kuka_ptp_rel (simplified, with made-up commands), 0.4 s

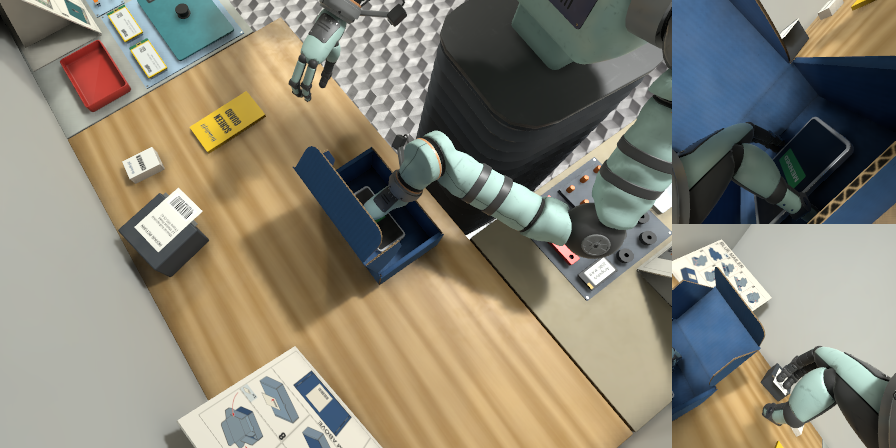R joints 60 48 -52 129 58 -95 92, 463 -62 252, 28 11 -95, 89 34 30, 30, tips 12 18 105, 18 61 105, 4 61 105. L joints 27 29 -48 108 33 -99 95, 444 117 14, 2 0 -100, -99 -11 -2, 81, tips 13 8 104, 18 -86 105, 4 -86 105. Torso joints 310. Base. Camera 616 355 841, -11 -30 -95, -88 48 -5

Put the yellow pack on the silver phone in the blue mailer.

R: PTP_REL {A1 0.10, A2 0.00, A3 0.03, A4 0.05, A5 0.13, A6 -0.12, A7 0.07}
R: GRIP(30.5)
L: PTP_REL {A1 1.71, A2 -1.18, A3 8.33, A4 10.78, A5 13.02, A6 -18.25, A7 1.94}
